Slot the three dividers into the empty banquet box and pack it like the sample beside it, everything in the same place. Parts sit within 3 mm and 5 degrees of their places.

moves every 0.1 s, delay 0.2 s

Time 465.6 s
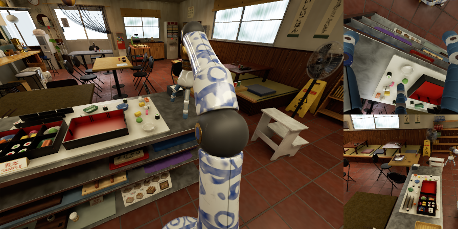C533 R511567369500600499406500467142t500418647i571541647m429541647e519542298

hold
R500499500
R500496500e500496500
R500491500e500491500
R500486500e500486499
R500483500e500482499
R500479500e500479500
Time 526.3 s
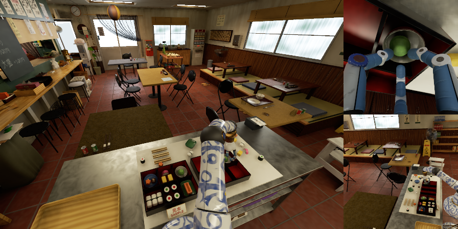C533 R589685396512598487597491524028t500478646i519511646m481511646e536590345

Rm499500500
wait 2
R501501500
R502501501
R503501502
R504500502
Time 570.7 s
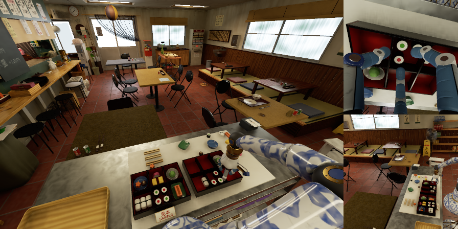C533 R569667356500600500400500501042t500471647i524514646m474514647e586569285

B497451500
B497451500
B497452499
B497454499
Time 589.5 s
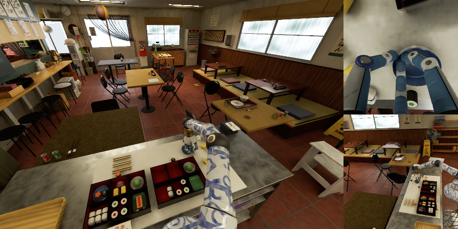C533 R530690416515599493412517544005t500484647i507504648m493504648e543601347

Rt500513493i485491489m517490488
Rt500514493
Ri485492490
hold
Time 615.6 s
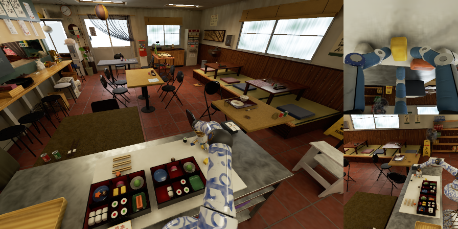C533 R559689429535592520498480598039t500472647i524514647m476514647e544594345

Rt500505500i495497500
Rt500505500i496497500m504497500
Rt500505500i496497500m504497500
Rt500502499i497498499m502499499
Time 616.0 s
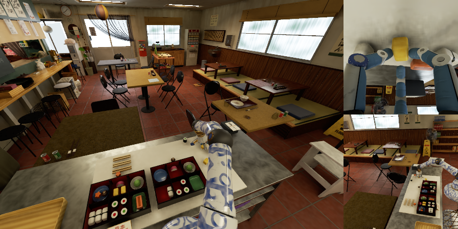C533 R559689429535592520498480598031t500477647i520512647m479512647e543594345

Rt500503498i496497497m503499498
Rt500505498i494495497m504498498
hold
Ri496496499
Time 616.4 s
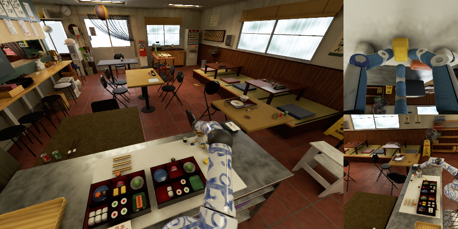C533 R559689429535592520498480598026t500478646i518512646m483510645e543594345

hold
R500498500
R500489500
R499478498500499500500i496494498
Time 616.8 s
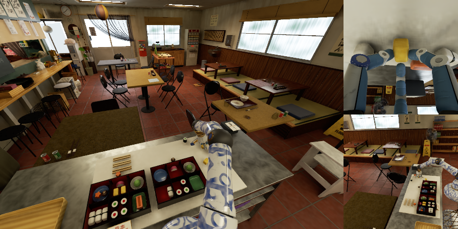C533 R559688429535592520498480598023t500479647i518512647m486508645e543594345

R493466492499495500500
R485460484498490499500
R473470471497481498500
R462485459496474497500e498454472
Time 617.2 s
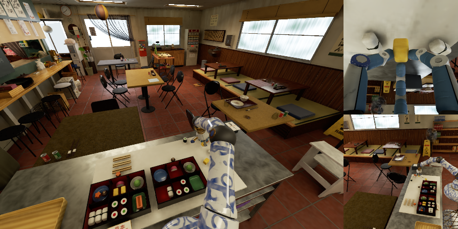C533 R555676426534592521491481598023t500479647i518512647m486508644e543582340

R457495453495470496500e495459472
R456499452495470495500e490466474
R456501453496470494500e486470476
R455502453496470494500e483473478
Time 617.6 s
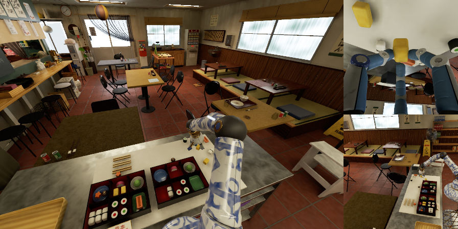C533 R541672410530591529456486589023t500479647i518512647m486508644e542568331

R455502452496470493500e481476479
R455503452497470492500e480480480
R457502454498471492500e479483482
R460502457498473492500e480486485
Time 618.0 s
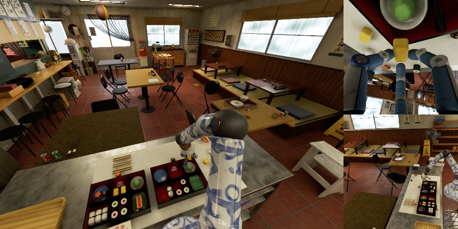C533 R522672390525589537421496561023t500479647i518512647m486508644e534556321

R467502464498477493500
R475502473499483495500
R487501486499491497500
hold
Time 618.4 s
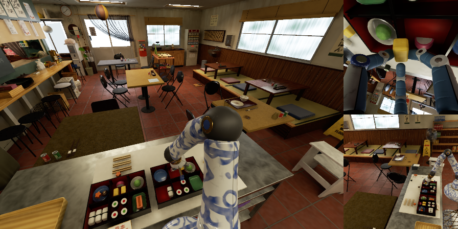C533 R506673374519587545404507528023t500479647i518512647m486508644e526550314

hold
hold
R499506501497500497500
R498513502495500493500
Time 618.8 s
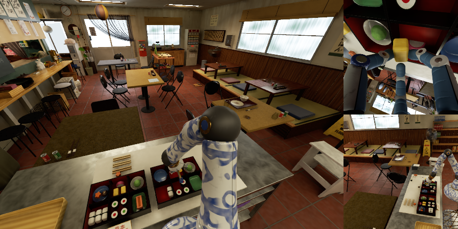C533 R504673372519587545403509523023t500479647i518512647m486508644e524549313

R498518503493499491500
R498519502492499490500
R499517502492499491500
R499513501494499493500
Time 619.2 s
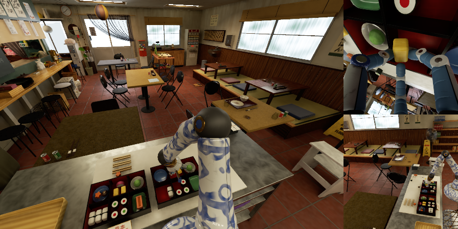C533 R503680372529588537405523521023t500479647i518512647m486508644e521556322

R499509500496499496500
R499506500497500497500
R500504501
Rt500503499i498495498
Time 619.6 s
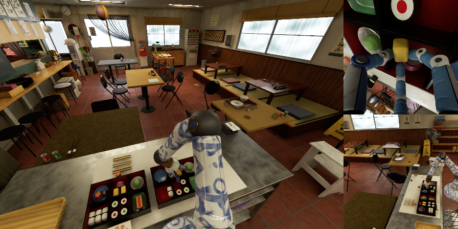C533 R503684372535589531406531518023t500479647i518512647m486508644e519560327

Rt500501500i499498500
Rt500499500i501500500
Rt500499500i501501500m499501500
Rt500498499i502501499m498501500
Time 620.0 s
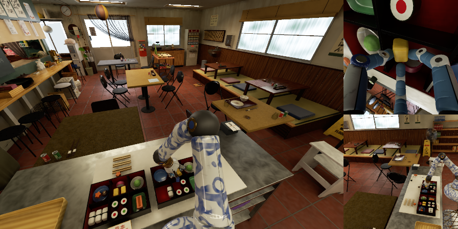C533 R503685372536588530407532518024t500478647i519512647m486508644e519562328

Rt500498499m497502500
Rt500497500i503501500m497502500
Rm496502501
Ri502500500m496502501
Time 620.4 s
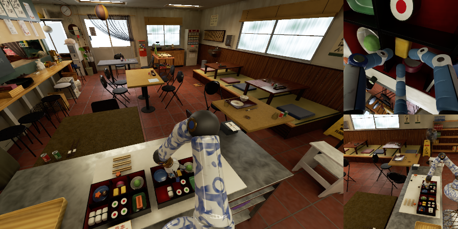C533 R503685372536588530407532518029t500476646i520513646m484510644e519562328

Rm497502501
Rm498501501
hold
hold
R500486500
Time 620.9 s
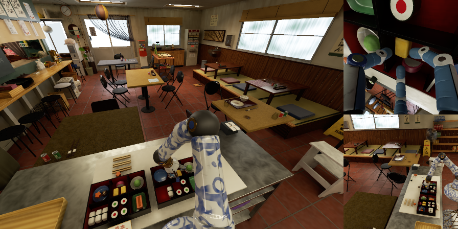C533 R503685372536588530407532518034t500474647i522513647m479512646e519562328

R503473503
R518470513497497502500e523484482
R535476526494495505500t500497500i502501500m497502500e537490486
R546486535493494507500t500492500i507504500m492505501e543499493
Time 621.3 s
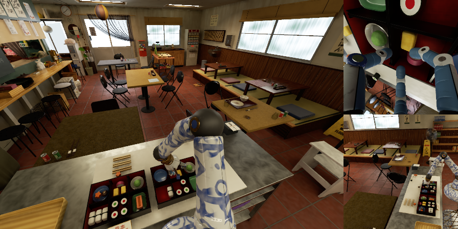C533 R504678374535589530407531517034t500474647i522513647m479512646e520558325

R549495537493494508500t500487500i512506500m487507501e545509501
R550500538493493508500t500486500i513507500m486508500e547518505
R551501539494493508500e547524507
R551501538494493508500e546530508
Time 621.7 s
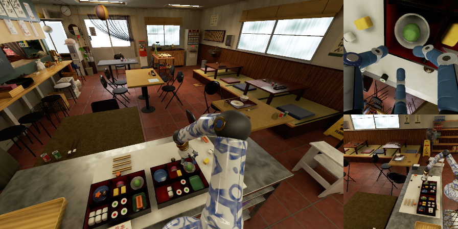C533 R526673390521595521402521505058t500462647i532518647m468518647e543560322

R551501538494492508500m498501500e543535509
R551501538495492508500e537541511
R550502538495493508500
R548504537495493508500
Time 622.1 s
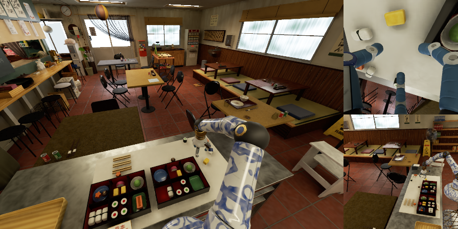C533 R547673406507599513401508493069t500458647i537521647m463521646e561575327

R544509534496493507500
R530517522498495505500
R513522511
R503515504
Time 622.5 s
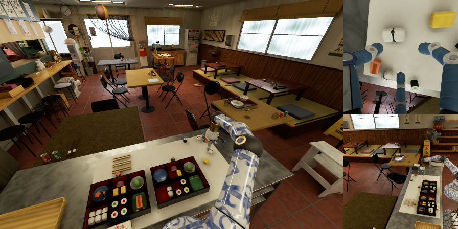C533 R564676418495600507401496484069t500457647i537521647m463521646e565592334

hold
hold
hold
hold
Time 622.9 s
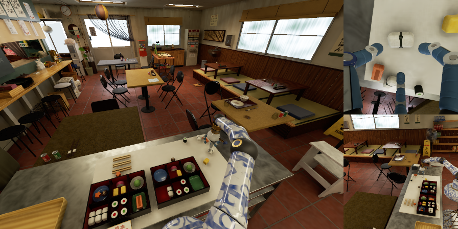C533 R565682420495600507401496483069t500457647i537521647m463521647e565599337

R500509500
R499518500
R499518501
R499513500
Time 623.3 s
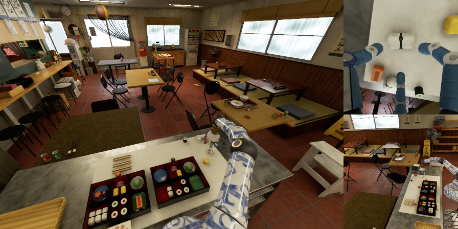C533 R565684420495600507401496483069t500457647i537521647m463521647e565600337

hold
R500502500
hold
Rt500505500i496498500m504498500
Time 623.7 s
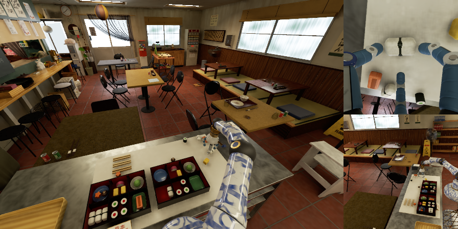C533 R565689420495600507401496483069t500457647i537521647m463521646e565603338

hold
Rt500506500i496498500m504498500
Rt500505500i496497500m504497500
Rt500501500i496497500m504497500
Rt500502499i497498499m502499499
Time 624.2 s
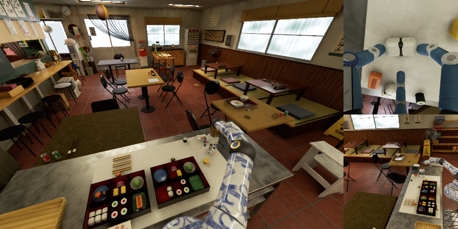C533 R565689420495600507401496483061t500463647i534520647m466519647e565603338

Rt500504499i496497499m503499499
Rt500506499i496497499m503499499
hold
Ri496496499
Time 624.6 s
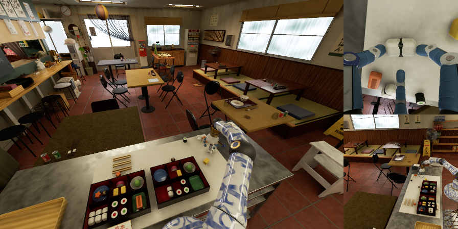C533 R565689420495600507401496483057t500463647i532519647m470517646e565603338

hold
hold
R500490500
R499478499499501501500
R494466494499505501500
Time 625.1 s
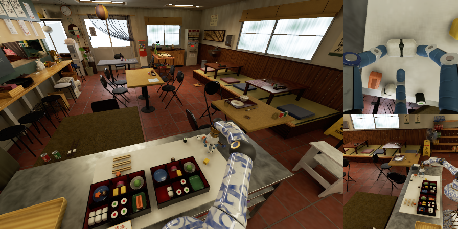C533 R565688420495600507401496483054t500465647i532520647m472517646e565602337

R486460487499510500500e503465484
R473468474499518500500
R462483463499526500500
R456494457499530501500
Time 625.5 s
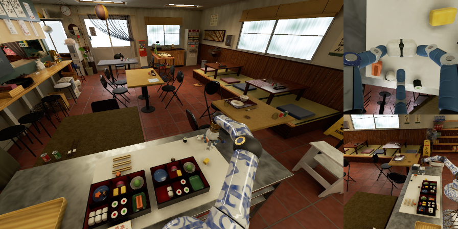C533 R561674416496600507400496494054t500465647i532520647m472517646e565593334

R455499456498530501500
R455500456498530501500
R455501456499531501500e475466485
R455501456499531501500i497495499
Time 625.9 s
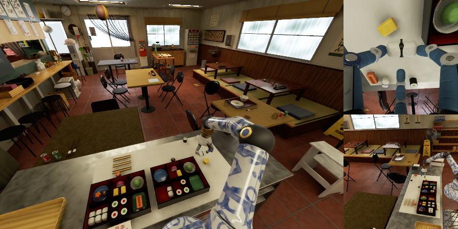C533 R543672398499600507407496536054t500465647i532520647m472517646e561573325

R454501457499531502500
R454501457499531502500
R455501456499531501500
R455500457500531501500
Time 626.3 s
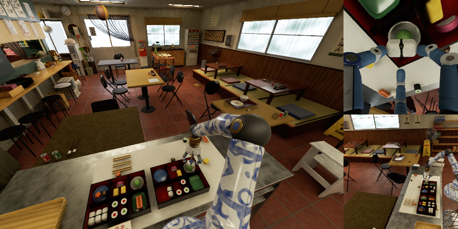C533 R523672380501600507433495574054t500465647i532520647m472517646e548559318

R455500457500530501500
R455501457500530501500
R455501457500530501500e467489486
R456501458501530501500e470492486
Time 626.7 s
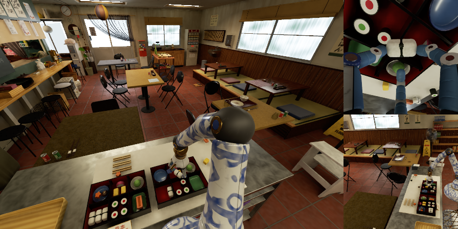C533 R505673361504600507472494596054t500465647i532520647m472517646e531549311

R459500462501528501500e471494486
R466500468500523501500e476496489
R475500476500517501500e484498493
R487501487500510501500
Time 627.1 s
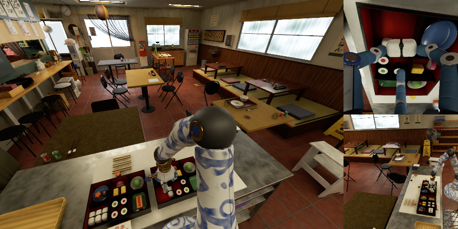C533 R485673342506600507517492598054t500465647i532519647m472517646e515544304

hold
hold
hold
R500509500499499500500
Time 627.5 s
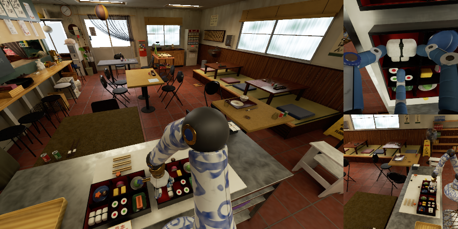C533 R482673339506600506526492596054t500465647i532519647m472517646e512544303

R501518500
R501522500
R502520499499499501500
R502515499
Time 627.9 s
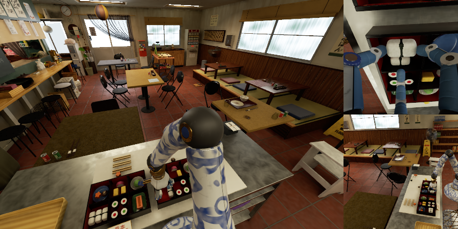C533 R482680339506600505525493597054t500465647i532519647m472517646e510547308

R501510499
R500505499
Rt500503499i498496499
Rt500501500i499499500
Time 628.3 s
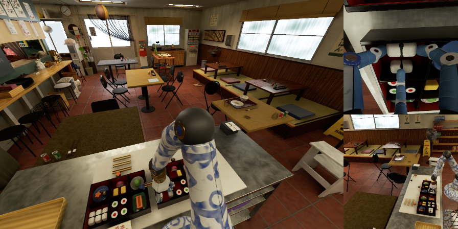C533 R483685339506600505524494597054t500465647i532519647m472517646e508550312

Rt500499500i501500500m499500500
Rt500498500i501501500m499501500
Rt500498500i502501500m498501500
Rt500498500i502501500m497502500
Rt500496500i503501500m496502500
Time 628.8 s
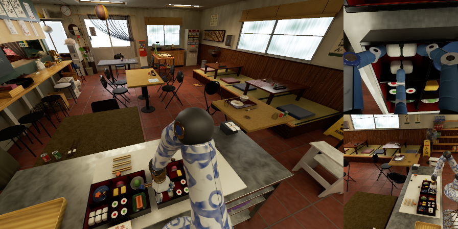C533 R483685339506600505524494597056t500463647i533520647m471517646e508550312

Rt500497500i501500500m496502501
Rm497502501
Ri500499500m498501501
Rm498501500
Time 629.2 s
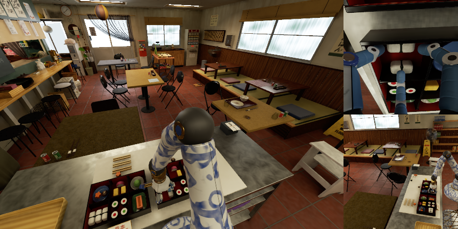C533 R483684339506600505524494597064t500460647i535521647m467519646e508549312

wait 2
R502486502
R507474506t500503500i497498500m502499500
R523475518t500504499i496498499m503498499
R539485532499499501500t500504499i495497499m505497499
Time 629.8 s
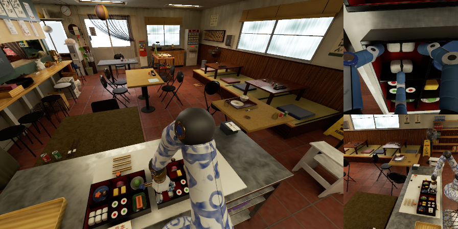C533 R483681339506600505524494597065t500460647i535520647m465520646e512547308

R548494540498498501500t500501500i499500500m500499500
R550499541t500503500i496498500m503498500
R550501541499499501500t500499501i501500501m499500501e533512516
R550502541500498501500t500499500i501500500e534514516
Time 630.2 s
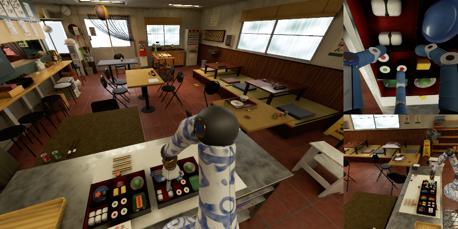C533 R497675351504600503523496597057t500463646i531518646m468518646e521547308

R551502541500498501500e532516516
R550502540e530518516
R550502541500499500500
R550502541500498501500
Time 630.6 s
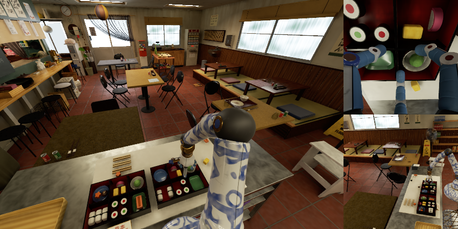C533 R518676368502600502521498598058t500463647i532518646m468518647e536552315

R549502540499498501500
R545504537
R532511527500499500500
R519517516
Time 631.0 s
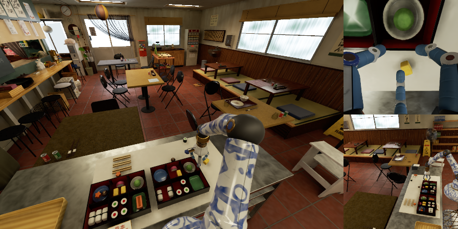C533 R539676386500600500519500598058t500463646i532518646m468518647e548562322

R508512507
R501504502
hold
hold
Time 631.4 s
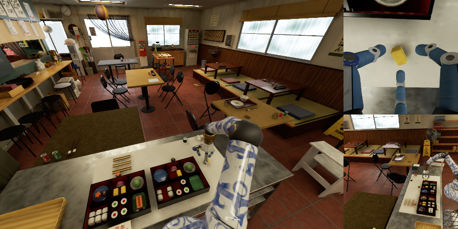C533 R549682394499600500518500598058t500463646i532518646m468518647e553571328

hold
hold
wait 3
R503509507
R506518513501500500500
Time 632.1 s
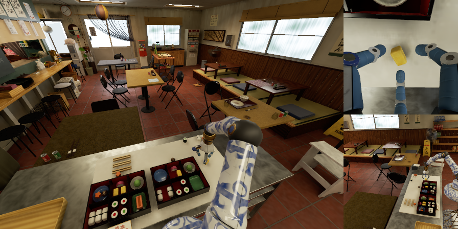C533 R549682394500600500518500598058t500463646i532518646m468518647e553571328

R505520511
R502515504
R500508500
hold
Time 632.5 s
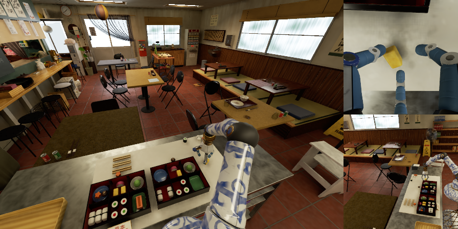C533 R551688397499600501518500598058t500463646i532518646m468518647e554576331

hold
Rt500503500i498499500m503499500
Rt500505500i496498500m504498500
Rm504498500
Rt500505500i496498500m504498500
